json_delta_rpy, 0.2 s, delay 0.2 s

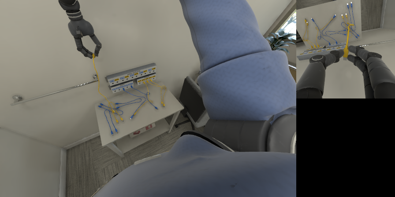R 818 -6 607, 9 -2 -100, 25 97 1, 9, tips 0 -16 176, 15 17 178, -15 16 178. Base. Head -27 51. Camera 126 -38 910, 56 -28 -78, -45 -89 0

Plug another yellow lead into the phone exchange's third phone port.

{"arm": {"grip": 0.00}}
